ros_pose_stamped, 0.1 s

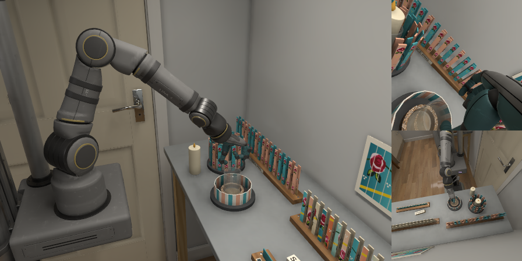R 513 2 130, 0 0 -100, 100 0 0, 31, tips 14 9 94, 13 69 93, 5 37 62. Base. Camera 155 -752 634, 27 86 -43, 95 -31 -2
pose: {position: {x: 0.5126, y: 0.0020, z: 0.1295}, orientation: {x: -0.707, y: -0.707, z: -0.001, w: 0.001}}
gripper: {position: 0.0308}
thumb: {thumb_x: 0.0136, thumb_y: 0.0093, thumb_z: 0.0937}
index: {index_x: 0.0132, index_y: 0.0685, index_z: 0.0927}
middle: {middle_x: 0.0051, middle_y: 0.0368, middle_z: 0.0624}
base: {forward: 0.0000, left: 0.0000, turn_left: 0.000}

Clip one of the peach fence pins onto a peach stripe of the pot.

pose: {position: {x: 0.5661, y: 0.0147, z: 0.1555}, orientation: {x: -0.707, y: -0.708, z: 0.000, w: 0.001}}
gripper: {position: 0.0201}
thumb: {thumb_x: 0.0136, thumb_y: 0.0173, thumb_z: 0.0907}
index: {index_x: 0.0142, index_y: 0.0595, index_z: 0.0917}
middle: {middle_x: 0.0052, middle_y: 0.0368, middle_z: 0.0626}
base: {forward: -0.0001, left: 0.0001, turn_left: 0.000}
